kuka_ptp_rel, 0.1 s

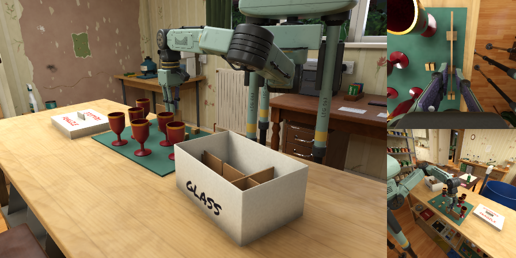R joints 1 109 78 119 -112 -91 -12, 397 -364 933, 0 0 -100, -94 35 0, 15. Torso joints 618. Base. Camera 1253 134 1208, -85 -41 -34, -43 90 -3

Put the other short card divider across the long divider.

PTP_REL {A1 0.03, A2 0.05, A3 -0.01, A4 -0.05, A5 -0.05, A6 0.00, A7 0.01}
GRIP(14.2)
SET_torso({t1 -1.0})
